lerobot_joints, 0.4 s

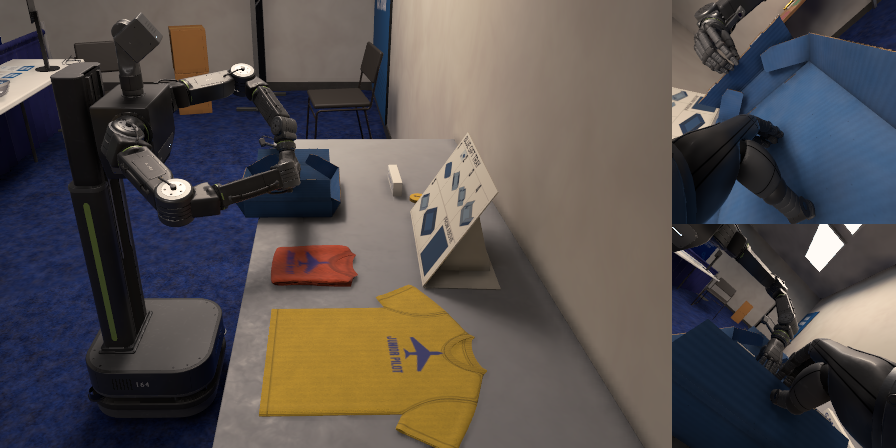R joints 65 54 -64 90 140 -63 -74, 506 -136 112, 0 55 -84, -1 84 55, 11, tips 12 29 104, 18 53 106, 3 53 105, -11 52 102, -23 48 92. L joints 99 38 -116 101 115 -33 -34, 494 55 13, 1 -3 -100, -18 98 -3, 81, tips 13 9 102, 18 -89 104, 3 -90 105, -10 -90 102, -23 -88 86. Torso joints 604. Base. Camera 628 -1746 808, 2 89 -46, 100 -2 1
{"right_j1.pos": 64.6, "right_j2.pos": 53.8, "right_j3.pos": -63.9, "right_j4.pos": 89.5, "right_j5.pos": 140.1, "right_j6.pos": -62.9, "right_j7.pos": -73.6, "right_grip.pos": 14, "right_thumb_x.pos": 12.3, "right_thumb_y.pos": 29.0, "right_thumb_z.pos": 104.0, "right_index_x.pos": 17.7, "right_index_y.pos": 52.8, "right_index_z.pos": 105.8, "right_middle_x.pos": 2.9, "right_middle_y.pos": 52.6, "right_middle_z.pos": 105.1, "right_ring_x.pos": -10.6, "right_ring_y.pos": 51.9, "right_ring_z.pos": 102.4, "right_little_x.pos": -23.2, "right_little_y.pos": 47.8, "right_little_z.pos": 91.8, "left_j1.pos": 98.7, "left_j2.pos": 38.1, "left_j3.pos": -115.9, "left_j4.pos": 100.6, "left_j5.pos": 114.7, "left_j6.pos": -33.3, "left_j7.pos": -33.6, "left_grip.pos": 100, "left_thumb_x.pos": 13.3, "left_thumb_y.pos": 8.6, "left_thumb_z.pos": 102.0, "left_index_x.pos": 17.6, "left_index_y.pos": -89.1, "left_index_z.pos": 103.9, "left_middle_x.pos": 3.4, "left_middle_y.pos": -89.9, "left_middle_z.pos": 105.3, "left_ring_x.pos": -10.5, "left_ring_y.pos": -90.3, "left_ring_z.pos": 102.2, "left_little_x.pos": -23.2, "left_little_y.pos": -87.5, "left_little_z.pos": 85.9, "t1.pos": 604.4, "forward.pos": 0.0, "left.pos": 0.0, "turn_left.pos": 0.0}

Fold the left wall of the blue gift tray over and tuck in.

{"right_j1.pos": 68.4, "right_j2.pos": 52.9, "right_j3.pos": -66.8, "right_j4.pos": 90.7, "right_j5.pos": 133.8, "right_j6.pos": -62.6, "right_j7.pos": -67.7, "right_grip.pos": 13, "right_thumb_x.pos": 12.4, "right_thumb_y.pos": 28.4, "right_thumb_z.pos": 104.3, "right_index_x.pos": 17.7, "right_index_y.pos": 51.8, "right_index_z.pos": 105.6, "right_middle_x.pos": 3.0, "right_middle_y.pos": 51.1, "right_middle_z.pos": 104.6, "right_ring_x.pos": -10.5, "right_ring_y.pos": 50.6, "right_ring_z.pos": 102.4, "right_little_x.pos": -23.1, "right_little_y.pos": 47.7, "right_little_z.pos": 91.8, "left_j1.pos": 98.2, "left_j2.pos": 36.8, "left_j3.pos": -116.8, "left_j4.pos": 99.3, "left_j5.pos": 114.4, "left_j6.pos": -33.9, "left_j7.pos": -33.2, "left_grip.pos": 87, "left_thumb_x.pos": 13.9, "left_thumb_y.pos": 6.2, "left_thumb_z.pos": 103.2, "left_index_x.pos": 17.6, "left_index_y.pos": -89.1, "left_index_z.pos": 103.8, "left_middle_x.pos": 2.4, "left_middle_y.pos": -84.9, "left_middle_z.pos": 107.3, "left_ring_x.pos": -10.4, "left_ring_y.pos": -89.7, "left_ring_z.pos": 102.1, "left_little_x.pos": -23.1, "left_little_y.pos": -87.7, "left_little_z.pos": 85.9, "t1.pos": 603.3, "forward.pos": -0.1, "left.pos": 0.0, "turn_left.pos": 0.0}
